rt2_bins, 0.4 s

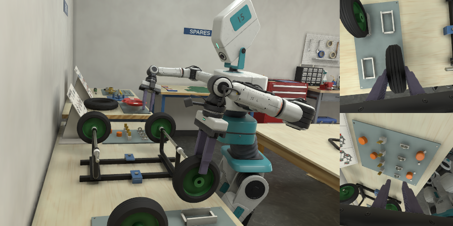R 483 -286 158, 8 56 -82, -94 -23 -25, 34. L 314 601 174, 14 2 -99, 24 -97 2, 44. Base. Camera 494 1461 533, -8 -97 -22, -99 7 8

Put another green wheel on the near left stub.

0 128 128 128 128 128 128 188 133 64 131 124 164 122 187 128 128 128
